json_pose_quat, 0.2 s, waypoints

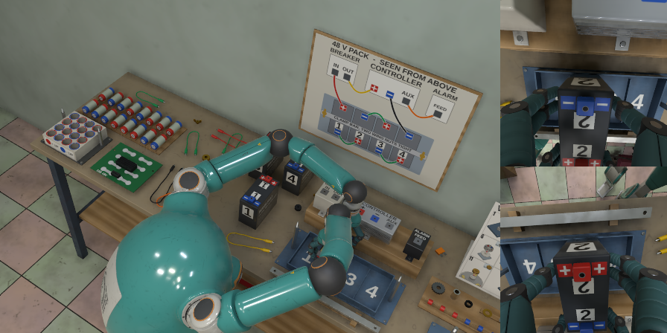R 476 -9 121, 1 1 -100, -70 71 0, 71, tips 0 -46 145, 12 42 147, -12 42 147. L 555 71 121, 1 2 -100, 71 -70 -1, 71, tips 0 46 145, 12 -41 147, -12 -41 147. Base. Camera -49 -909 1603, 18 66 -73, 98 -21 5
{"right": {"position": [0.476, -0.009, 0.121], "rotation": [0.007, -0.380, 0.925, 0.004], "gripper": 0.071, "thumb": [0.000, -0.046, 0.145], "index": [0.012, 0.042, 0.147], "middle": [-0.012, 0.042, 0.147]}, "left": {"position": [0.555, 0.071, 0.121], "rotation": [0.008, -0.923, -0.384, -0.010], "gripper": 0.071, "thumb": [0.000, 0.046, 0.145], "index": [0.012, -0.041, 0.147], "middle": [-0.012, -0.041, 0.147]}, "base": [0.000, 0.000, 0.000]}

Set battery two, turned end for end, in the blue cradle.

{"right": {"position": [0.474, -0.010, 0.120], "rotation": [0.006, -0.378, 0.926, 0.003], "gripper": 0.074, "thumb": [0.000, -0.048, 0.145], "index": [0.012, 0.044, 0.147], "middle": [-0.012, 0.044, 0.147]}, "left": {"position": [0.552, 0.071, 0.120], "rotation": [0.008, -0.924, -0.382, -0.010], "gripper": 0.074, "thumb": [0.000, 0.048, 0.145], "index": [0.012, -0.044, 0.147], "middle": [-0.012, -0.044, 0.147]}}
